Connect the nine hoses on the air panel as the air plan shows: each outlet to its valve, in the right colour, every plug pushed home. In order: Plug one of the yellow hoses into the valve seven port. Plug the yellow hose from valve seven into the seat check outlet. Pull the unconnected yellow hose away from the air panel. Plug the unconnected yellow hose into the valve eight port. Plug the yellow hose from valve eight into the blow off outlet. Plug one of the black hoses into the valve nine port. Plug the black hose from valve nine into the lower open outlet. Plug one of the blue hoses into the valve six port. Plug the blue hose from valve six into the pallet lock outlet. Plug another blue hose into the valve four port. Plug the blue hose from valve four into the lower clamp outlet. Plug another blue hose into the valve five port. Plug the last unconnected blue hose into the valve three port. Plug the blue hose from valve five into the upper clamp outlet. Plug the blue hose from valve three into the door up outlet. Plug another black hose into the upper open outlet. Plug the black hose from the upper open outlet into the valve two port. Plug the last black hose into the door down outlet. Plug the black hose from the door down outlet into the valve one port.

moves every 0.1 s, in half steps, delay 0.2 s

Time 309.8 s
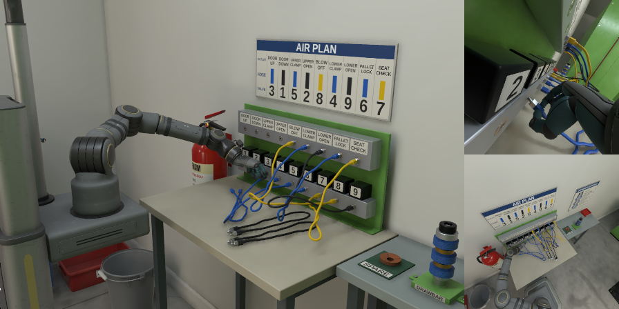C517 R523634619548588503559470425002t517529590i515549591m505538552e411580614

R503492501t501519488i504483488
R504490500t502521486i505481486
R504490500t503523484i505479484
R504490500t503524483i505479483
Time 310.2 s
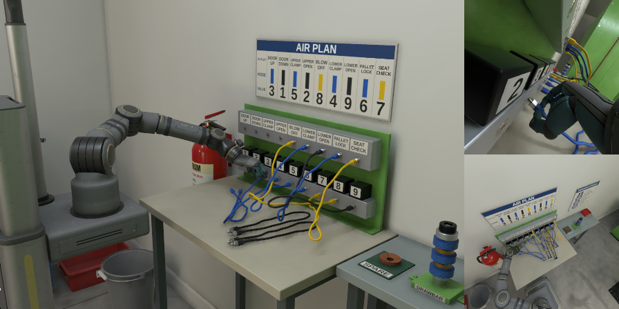C517 R523633619548588503559470425002t517529590i516549591m505538553e411580614

Rt503524482
hold
hold
hold
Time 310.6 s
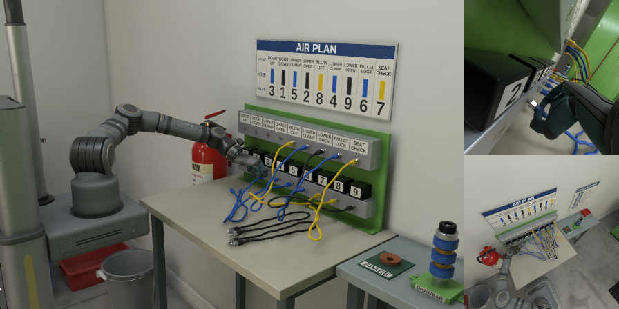C517 R523632619548588503559471425002t516529591i515549591m505538553e411579613

R503494503506500493500
R503492503512500486500
R505490507517502478500
R506488508520504474500
